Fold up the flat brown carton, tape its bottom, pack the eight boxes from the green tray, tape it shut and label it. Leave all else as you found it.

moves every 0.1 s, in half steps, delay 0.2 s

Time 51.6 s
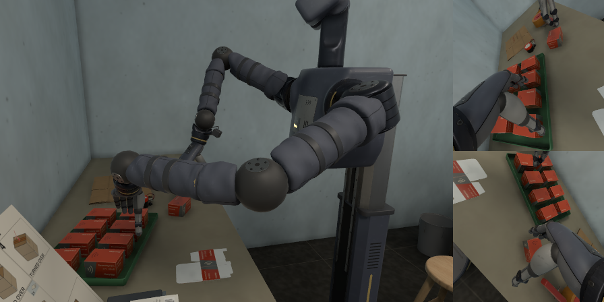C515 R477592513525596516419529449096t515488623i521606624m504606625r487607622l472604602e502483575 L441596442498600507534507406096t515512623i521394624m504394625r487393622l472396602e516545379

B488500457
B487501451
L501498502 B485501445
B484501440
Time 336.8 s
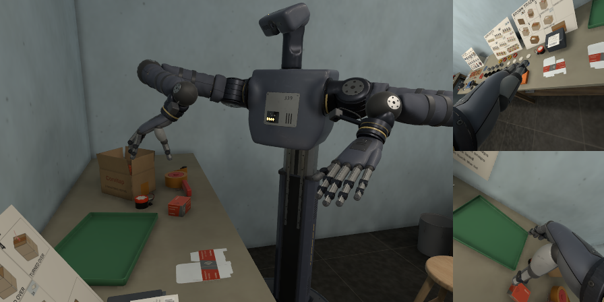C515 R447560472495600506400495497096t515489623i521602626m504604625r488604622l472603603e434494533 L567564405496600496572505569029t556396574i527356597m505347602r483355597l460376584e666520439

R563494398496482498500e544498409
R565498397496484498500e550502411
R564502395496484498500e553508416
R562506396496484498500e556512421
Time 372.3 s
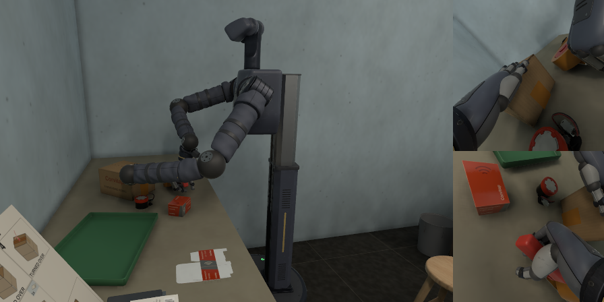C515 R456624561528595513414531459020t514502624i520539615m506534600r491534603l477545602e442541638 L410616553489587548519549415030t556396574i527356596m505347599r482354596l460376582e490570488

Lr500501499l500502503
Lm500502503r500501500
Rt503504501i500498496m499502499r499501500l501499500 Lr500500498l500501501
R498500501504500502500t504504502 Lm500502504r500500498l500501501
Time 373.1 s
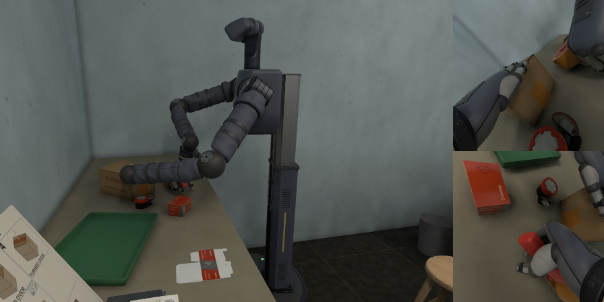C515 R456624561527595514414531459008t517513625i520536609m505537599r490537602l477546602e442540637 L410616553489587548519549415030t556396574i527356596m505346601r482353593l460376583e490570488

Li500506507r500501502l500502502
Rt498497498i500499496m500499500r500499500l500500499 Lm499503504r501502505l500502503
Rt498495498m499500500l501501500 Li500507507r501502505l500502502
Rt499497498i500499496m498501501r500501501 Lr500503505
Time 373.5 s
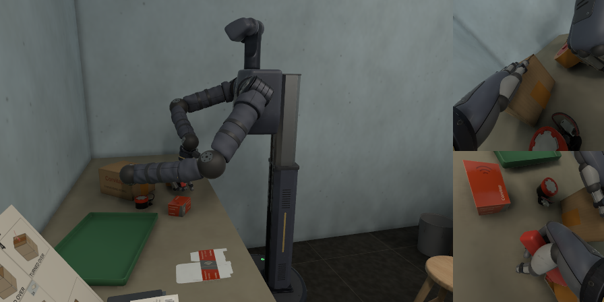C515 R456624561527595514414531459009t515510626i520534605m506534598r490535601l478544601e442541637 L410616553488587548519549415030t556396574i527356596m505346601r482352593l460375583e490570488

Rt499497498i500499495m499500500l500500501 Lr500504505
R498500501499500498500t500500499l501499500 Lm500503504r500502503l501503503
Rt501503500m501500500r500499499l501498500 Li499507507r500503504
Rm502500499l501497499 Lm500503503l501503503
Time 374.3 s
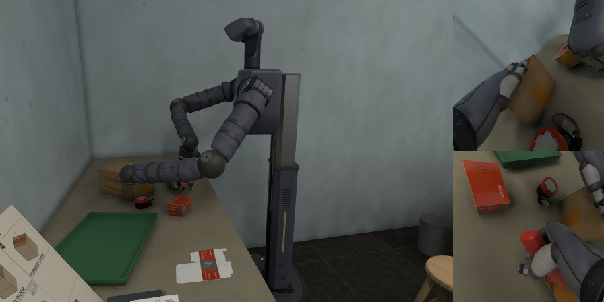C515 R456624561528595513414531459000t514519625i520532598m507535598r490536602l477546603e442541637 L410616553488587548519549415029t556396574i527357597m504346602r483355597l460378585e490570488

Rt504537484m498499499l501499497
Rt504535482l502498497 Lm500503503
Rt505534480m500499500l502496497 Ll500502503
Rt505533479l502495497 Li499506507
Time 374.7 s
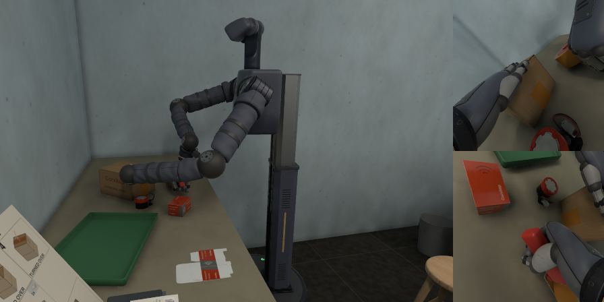C515 R456624561528595513414531459000t515536621i520537599m505536598r490536601l478546601e442541637 L410616553488587548519550415029t556396574i527357597m504347602r483355598l460378586e490570488

Rl502495498
Ri499493499l502495499 Lr499502502
Li500506506
Ll501502502
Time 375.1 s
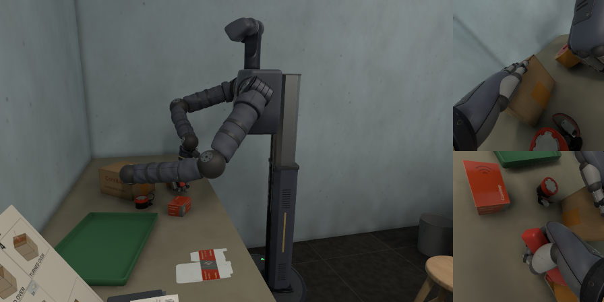C515 R456624561528595513414531459000t516538619i520539598m505536598r490536601l478544601e442541637 L410616553488587548519550415029t556396574i527357597m504347602r482355597l460378586e490570488

Li500505505
Rt506531481i499492490m500494490r501493490l504495495 Li500506506r500502503
Rm500493489r501492489l505493493
Rt505531482i499492490m500494489r501492489
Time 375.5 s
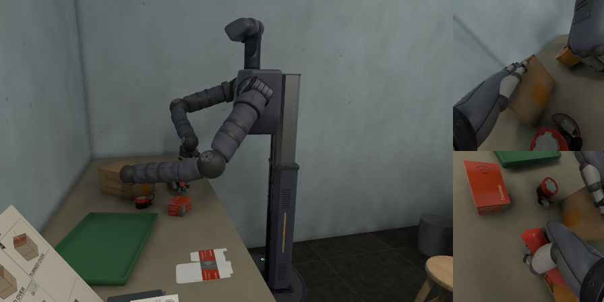C515 R456624561528595513414531459000t516538619i520539598m505536596r490534599l478542601e442541637 L410616553488587548519549415029t556396574i527357597m504347602r482355597l460378585e490570488

Ri499493490m500495489r501493489l503496496 Lr500502502l500501502
Rt503528483i499493490m501495488r502494488
Rt503525485i499493490m501495489r502494488 Lr500501501
Rt502519489i499494490m501495489r502495488l503498497 Lr500502502l500501501
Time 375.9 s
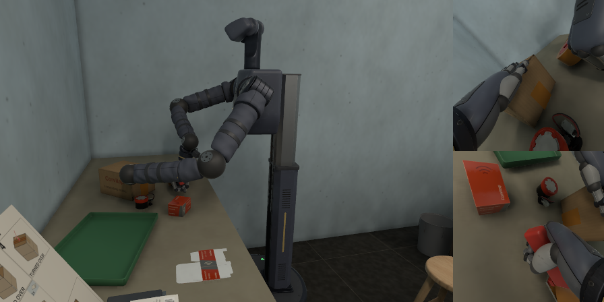C515 R456624561528595513414531459000t519548614i520541594m505534590r491528591l480537596e442541637 L410616553488587548519549415029t556396574i527357597m504347602r482355597l460377585e490570488

Lm501503504
Ll500502502
Ll500501501
Lm500503504r499502502
Lm500503503
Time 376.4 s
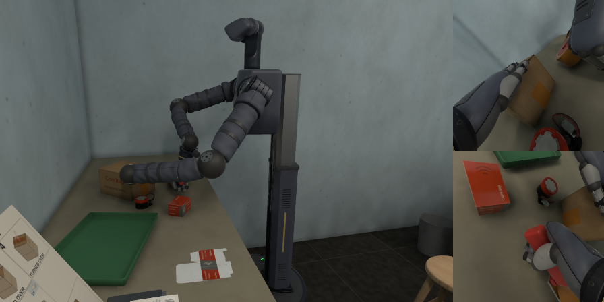C515 R456624561528595512414531459000t520550612i520540590m505534589r492527589l480536594e442541638 L410616553488587548519549415029t556396574i527357597m505347602r483355598l460378586e490570488

Lm500502502l500500499
Li499505506m500502503l500500499
Lr500501502l500500499
Lm500502502l500500499
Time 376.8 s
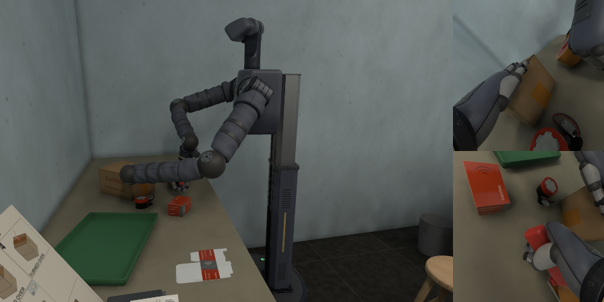C515 R456624561528595512414531459000t520550612i520540590m505534589r492527589l480536594e442541638 L410616553488587548519549415029t556396574i527357597m504347602r482355598l460378586e490570488

Li500505505m500504505l500500498
Li500504505m500504504r500501501l500499497
Li500505505l500498496
Li500504505m500505504l499498495
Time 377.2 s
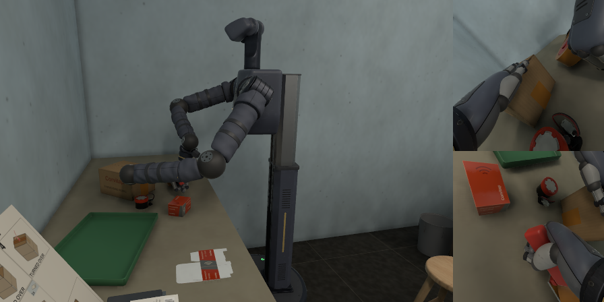C515 R456624561528595512414531459000t520550612i520540590m505534589r492527589l480536594e442541638 L410616553488587548519549415029t556396574i527356597m504346602r482355598l460378586e490570488

Rt504517494i499493497m501500494r499501496l501501498 Li500505505m500503502l499497495
Rt506523488i499495490m501496489r500497491l503495493 Li500504504m500503503l499497494
Rt508523487 Li500505505m500504505l499498494
Rm500496489r500496491 Li500506506m500503504l499497493
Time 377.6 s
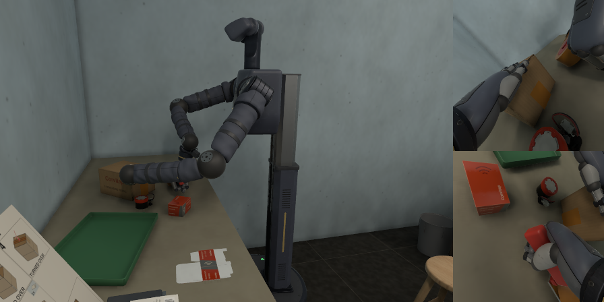C515 R456624561528595512414531459000t521550614i520540590m505534588r492528589l480537594e442541638 L410616553488587548519549415030t556396574i527356596m504346601r482354596l460376584e490570488

Rt505520487i500495490m500497490 Li500507507m500504505l500501500
Rt504519488i500496490m501496488l503497496 Lr500503503l501502503
Rt504518489i500496491 Li500507507l501502505
Li500507508m500505505r500504504l500502503
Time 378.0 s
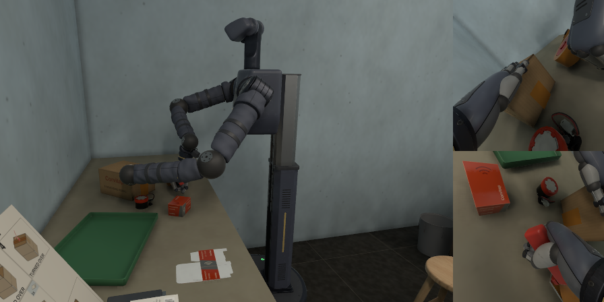C515 R456624561529595512414531459000t524554611i520540582m505533584r491527587l481534592e442541638 L410616553489587548519549415030t556396574i527356596m504346601r482354596l459374579e490570488

Rt506516490i499497491 Li500507508l500502503
Rt507516490 Lr500504505
Rt507516490 Lm501505505
Rt506515490 Lm501505506
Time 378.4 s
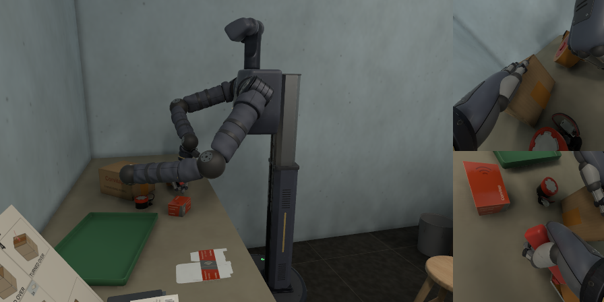C515 R456624561529595512415531458000t526555611i520540580m506532583r491527586l481534591e442541638 L410616553489587548519549415029t556396574i527356596m504347601r482355597l460376584e490570488

Rr500498493 Lr500504504l500501502
R497496499
R499478498508500502500 Lm500504505
R499456498515500503500 Li499507507r499504504l501500500
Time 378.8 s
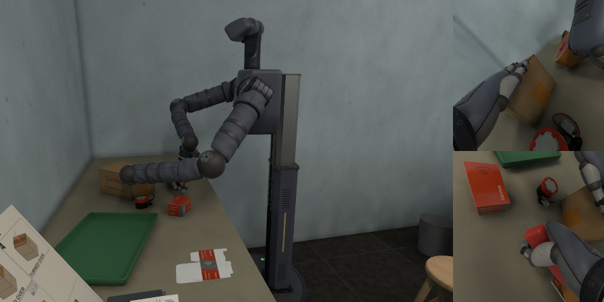C515 R456624561529595512414531458000t531558609i520539579m506531582r491526585l481533590e442541638 L410616553489587548519550415029t556396574i527357597m505347602r483355597l460376585e490570488

R498436497516500504500e494468478 Ll501501501
R498422497515500505500e495474484 Lm500503503
R499406498e491460493 Lm500503503
R498392501504502502500r500498493e489446502 Lm500503503l500500499
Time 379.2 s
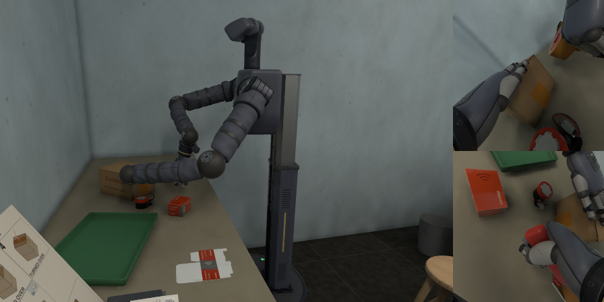C515 R456613560527594519414532461000t533560607i520539578m506531581r491526584l481533590e440535635 L410616553488587548519550415029t556396574i527357597m504347603r482356598l460378586e490571488

R489384504493504504500e487438521 Lm500504504r500503504
R481380507481506504500e489444544 Li500506506l500500498
R461384513468510505500e492456574 Lm500503503r500503503
R443392517457514506500e498466596 Li500505505l500499498
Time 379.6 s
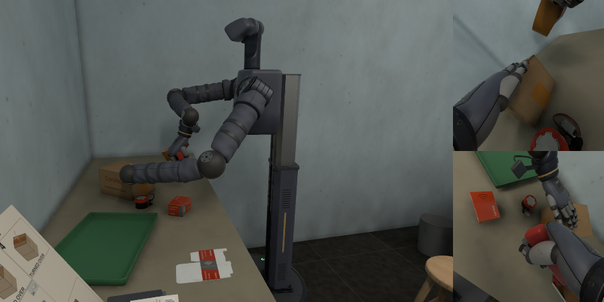C515 R455589561525596514412529461000t533560607i520539578m506531581r491526584l481533590e438524642 L410616553488587548519550415029t556396574i527357597m504347603r482356598l460378586e490571488

R432398519449518509500 Lr500502502l500499497
R428402519446520511500 Ll500499497
R426406520450522513500 Lm500503503l499498496
R426408520450524513500 Ll499498495
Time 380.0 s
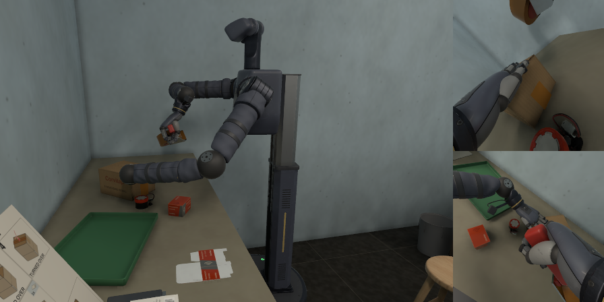C515 R443566563520595476407510465000t533560607i520539578m506530581r491526584l481533590e439521666 L410616553488587548519550415029t556396574i527357597m504347602r482356598l460378586e490571488

R427408517451524515500e522510566 Ll499497494
R425410518453526514500e520510551 Ll499497494
R418420518454528516500e518524536 Ll499497493
R408436517455530517500e515538521 Ll500498497
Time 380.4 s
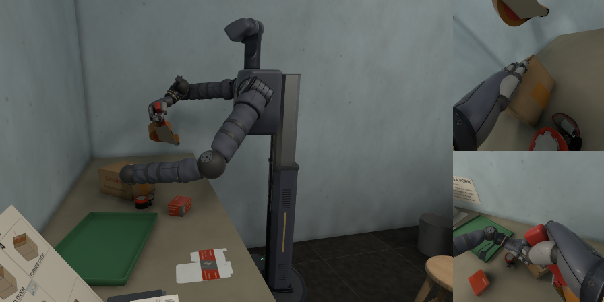C515 R426544566502578438402489483000t533560607i520539578m506530581r491526583l481532589e444524681 L410616553488587548519549415029t556396574i527356596m504347602r482355597l460376584e490571488

R397456518459532517500e511550507 Ll500500499
R388472519463532517500e508554493 Ll500501501
R385480517469530518500e503548482
R385484517476530519500e499544470 Ll500501501
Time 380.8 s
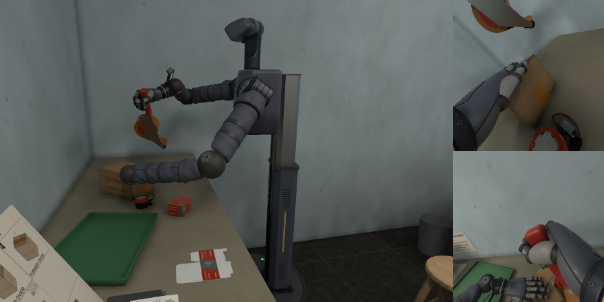C515 R404531569478552417403477512000t533560607i520539578m506530580r491525583l481532589e447535683 L410616553489587548519549415029t556396574i527356596m504347601r482355597l460376584e490571488

R385484517480530517500e495538459 Li499506507l500500499
R384484515481530516500e491532449
R383484513481530516500e489526442 Lm500503504l500500499
R385484514483528515500e487520434 Ll500500499
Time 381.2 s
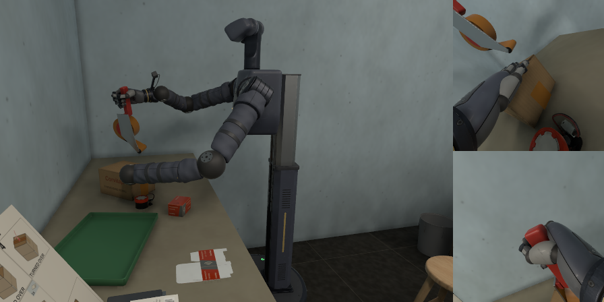C515 R381527573456533416411470534000t533560607i520539578m506530580r491525582l481532589e447542678 L410616553488587548519549415029t556396574i527357597m504347602r482355597l460377585e490571488

R423490508490520511500e491510452 Ll500500499
R471496503 Li500505506l500500498
hold
Li500504505l499500498
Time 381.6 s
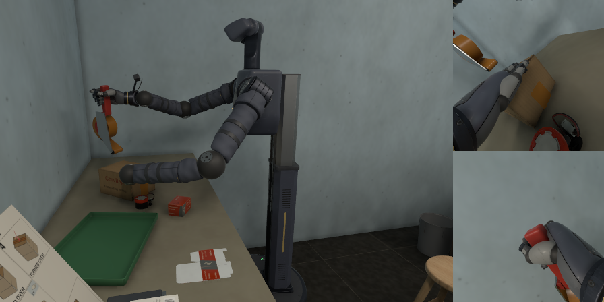C515 R358523576439517423423467554000t533561606i520539578m506530580r491525581l481532588e445546666 L410616553488587548518550415029t556396574i527356597m504346602r482355597l460377586e490571488

Li500505506l499499497
R498500497m501499492r500499495 Ll499498496
Rt500513493i500498491m500502495r500501495l501499496 Li500506506l499498495
Rt499517489r501500494l503496492 Li500505505l499497494
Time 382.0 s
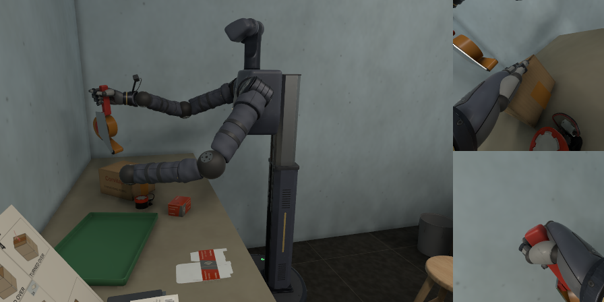C515 R358523576438516423423467555000t534561606i520539578m506529579r491525581l481532588e445547665 L410616553488587548519549415030t556396574i527356597m504347602r482355597l460377585e490571488

Rl502496492 Ll499497494
Rm500500495l502497493 Li500505505m501503503l500498496
Rl501499494 Li500506506r499503504l500499499
R500500500503500498500l501499495 Ll501500500
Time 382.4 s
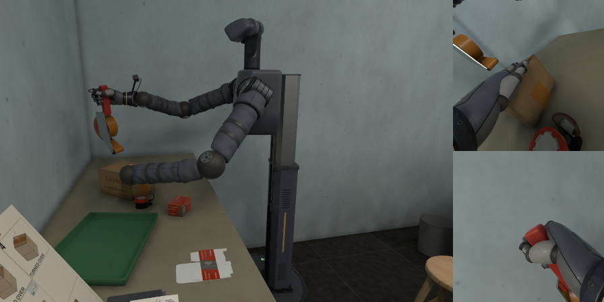C515 R358523576438516423423467555000t534563606i520539577m506531579r492526579l481528581e445547665 L410616553489587548519549415030t556396574i527356596m504346602r482355597l459375583e490571488

Rl501499494 Lm500504504l500500499
Lr499505505l500501501
Ll500502502
R497500499 Li499506506m500504505
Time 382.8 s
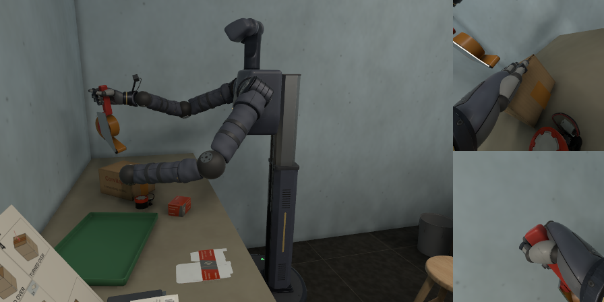C515 R358523576438517423423467555000t534563605i520539577m505531578r492525578l481527578e445546665 L410616553489587548519549415030t556396574i527356596m505346601r482354597l460376583e490571488

Lr499504503
Li499506506
Li500507507l500501501
Lr500502503
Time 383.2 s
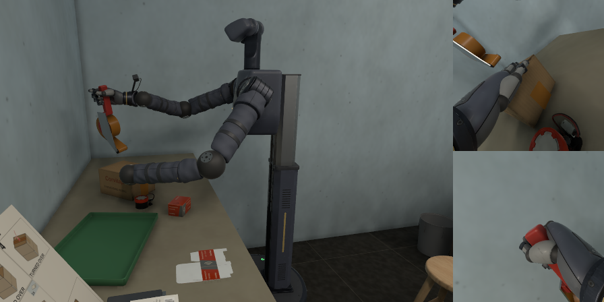C515 R358523576438517423423467555000t534564605i520539577m505531578r492525578l481527577e445546665 L410616553488587548519549415029t556396574i527357596m504346602r482355597l460377584e490571488

Ll500501502
Li500508508
R499500498 Lr500504504
hold
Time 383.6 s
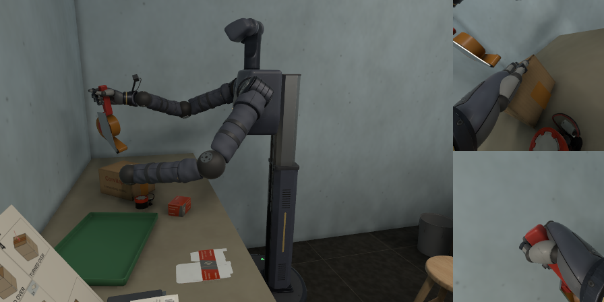C515 R358523576438517423423467555000t534564605i520539577m505531578r492525578l481527577e445546665 L410616553489587548519549415029t556396574i527357597m504347602r482355597l460377585e490571488

Li499507507l500502502
Lr500504505
R498500501503500501500
R491498501495496512500 Li500507508l500501500
R479496500485490525500e521556476 Lm500504503r500503504
R475498501480486533500e533584450
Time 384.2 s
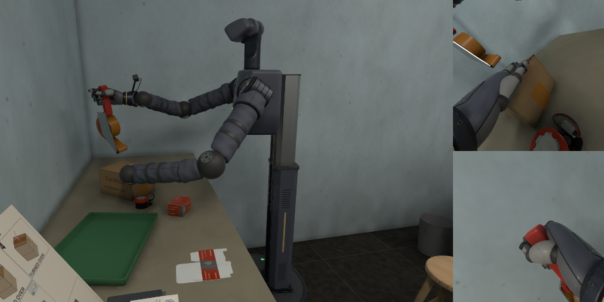C515 R358523576438517423423466555000t534564605i520539577m505531578r492525578l481527577e445546665 L410616553488587548519550415029t556396574i527357597m504347602r482356598l460377586e490571488

R482504501486490524500e529564455 Li500507507r500504504l501501502
R494506501e514526480 Lr500507506l501501502
Re502504496 Lm500502503r499506505
Rr500500496e498498501 Li499506507r499502502l500500501
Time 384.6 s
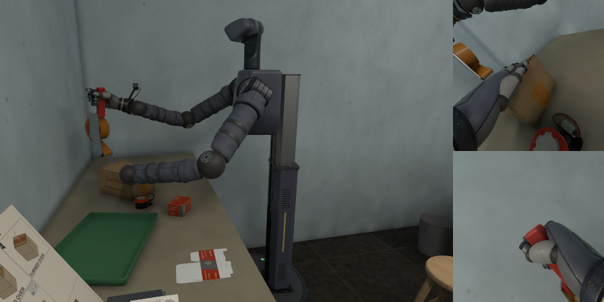C515 R354522576443495418426458553000t534564605i520539577m505531577r492525577l481527576e451561657 L410616553488587548519550415029t556396574i527357597m505348602r483356598l460377585e490571488

Rm500501496 Lm500503504r499502502
Rr500500496 Ll499500500
Li500506506
R497522499498494501500m500501496l502500497 Li500507507
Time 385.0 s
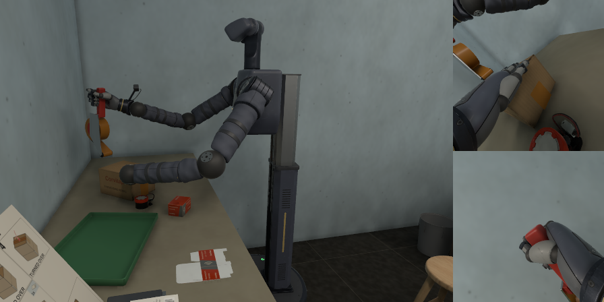C515 R354522576443495418427458554000t534564605i520539577m505531577r492525576l481527576e451561656 L410616553489587548519550415029t556396574i527356597m504347602r482355597l460377585e490571488

R496554500497486502500l502500496 Li500506506l500501501
R493572500498488501500e550568443 Li500506506l500500499
R493566500498494501500
R496558500499498498500e562558387 Lr500503503
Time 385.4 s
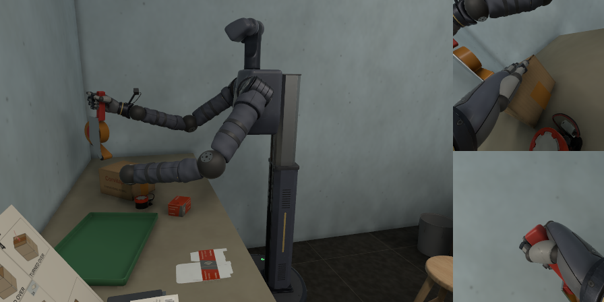C515 R354529576448492415424458550000t534564605i520539577m505531577r492525576l481527575e457570650 L410616553488587548519550415029t556396574i527357597m504347602r482356598l460378586e490570488

R495552503e559532382 Lm500503503
R495546503e541514411 Lr500503504l500500498
R496530500e516504460 Ll500500498
R496508500502502499500e503500494 Lr500502503l500500498
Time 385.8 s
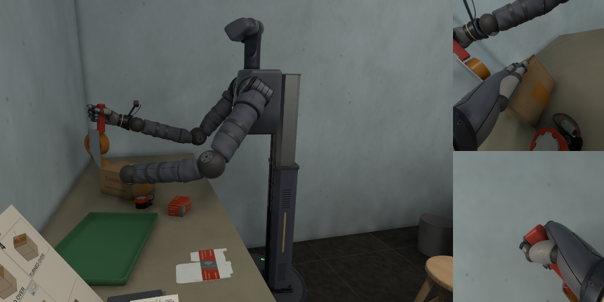C515 R353542576450492414423459549000t534564605i520539577m505531577r492525576l481527575e469578627 L410616553488587548519550415029t556396574i527357597m504347602r482356598l460378586e490571488

Re498498504 Ll499499497
R498498501e497498506 Lr500502502l499498496
Re497500506 Lm500502503r500501502l499498495
Re496500505 Ll499497494
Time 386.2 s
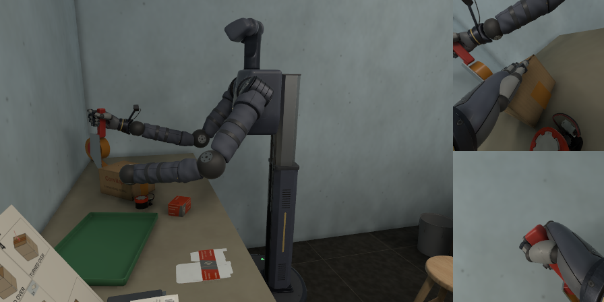C515 R353544576449492414423460549000t534564605i520539577m505531577r492525576l481527575e470578625 L410616553488587548519549415029t556396574i527357597m504347602r482355598l460377586e490570488

R496498498e492500518 Ll499497494
R500492496499500494500e474500571 Lm500502503r500504504l499497494
R506496494498500489500e460494614 Lm500502502l499498496
R510504497498500489500e457480616 Lr499504503l500500499
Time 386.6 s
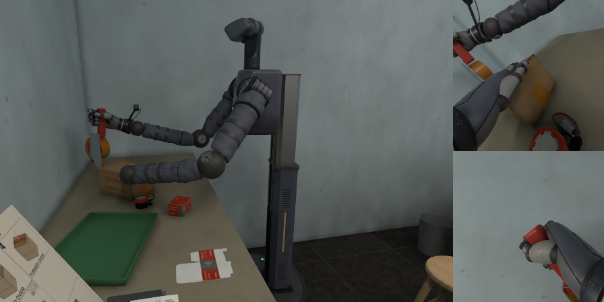C515 R353544576449492414423461549000t534564605i520539577m505531577r492525576l481527575e468578631 L410616553489587548519549415030t556396574i527356596m504346601r483354597l460375583e490570488

R509516492499500482500e459468600 Lm500503503r499503503l500500501
R513510490496500477500e466464576
R514510487499500478500e475472549 Lm500504504r499504504l500501500
R507506491501500486500e485482525 Li499507507r499504504l500501501
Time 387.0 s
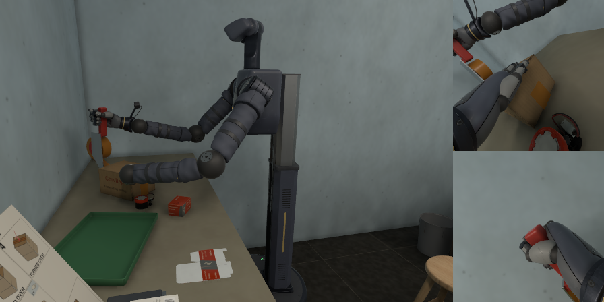C515 R355544575448494415420470551000t534564605i519539577m505532577r492526576l481528575e460574651 L410616553489587548519549415030t556396574i527356596m504346601r483355596l460375583e490570488

Rm500500496e491490512 Ll500501502
hold
Rm500501495 Ll500501501
R501496497498500492500 Lr499503504l501502502
